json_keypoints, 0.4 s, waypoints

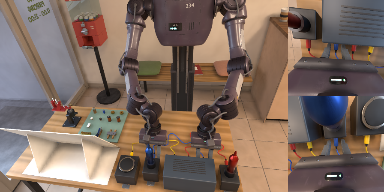R 609 -101 49, 27 0 -96, 0 -100 0, 34. L 608 109 50, 27 0 -96, 0 -100 0, 34. Base. Camera 1110 28 772, -77 -21 -61, -18 98 -11
{"right": {"points": [576.7, -100.7, 164.4, 609.5, -74.4, 48.9, 609.4, -128.0, 49.1]}, "left": {"points": [576.4, 109.1, 165.3, 608.5, 82.0, 49.8, 608.5, 135.5, 49.6]}, "base": [0.0, 0.0, 0.000]}

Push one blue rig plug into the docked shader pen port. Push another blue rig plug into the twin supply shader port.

{"right": {"points": [528.3, -100.1, 239.0, 561.0, -73.8, 123.5, 560.9, -127.3, 123.7]}, "left": {"points": [528.0, 108.3, 238.7, 560.3, 81.2, 123.2, 560.2, 134.7, 123.0]}, "base": [0.1, 0.0, 0.000]}
